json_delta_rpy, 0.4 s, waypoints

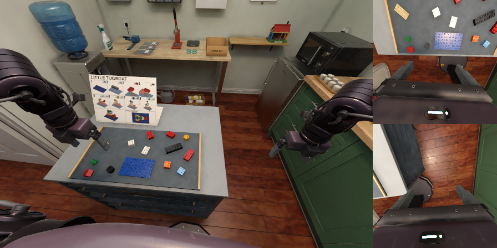R 439 -335 205, 0 0 -100, 0 -100 0, 110. L 336 389 267, 1 -3 -100, 2 -100 3, 110. Base. Camera 133 12 669, 66 11 -75, 16 -99 0

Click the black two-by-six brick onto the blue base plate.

{"right": {"position": {"x": -0.9, "y": 0.1, "z": 0.5}, "rotation": {"roll": 0.0, "pitch": -0.1, "yaw": 0.0}}, "left": {"position": {"x": 10.5, "y": 0.9, "z": -19.0}, "rotation": {"roll": -7.2, "pitch": -2.8, "yaw": 2.5}}, "base": {"forward": -0.1, "left": -0.1, "turn_left": 0.0}}
